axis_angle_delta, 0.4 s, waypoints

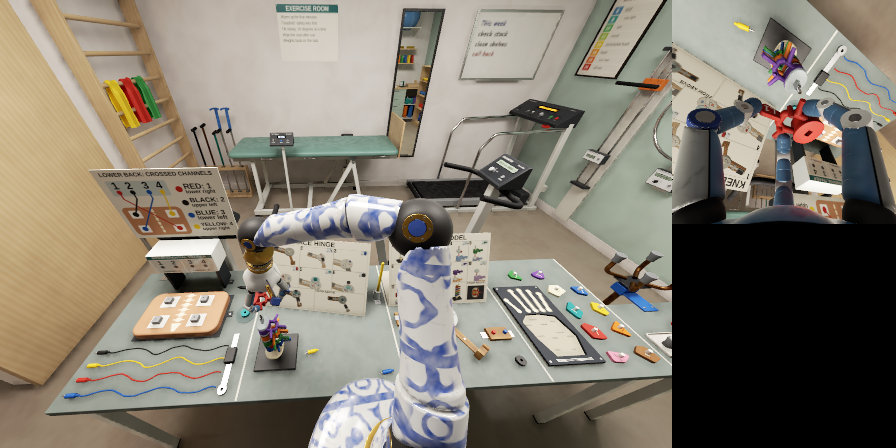R 429 284 296, 6 12 -99, 7 99 12, 50, tips 0 -37 146, 28 16 146, -26 15 145. Base. Camera 26 139 852, 78 -12 -61, -15 -99 0

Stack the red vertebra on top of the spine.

position: -2.7 -1.7 -1.8; rotation: 0.67 -0.75 -0.02 1.8; gripper: 3.5; thumb: 0.0 1.2 -0.3; index: -0.4 -1.0 -0.3; middle: 0.1 -0.8 -0.2
base: 0.0 0.0 0.0
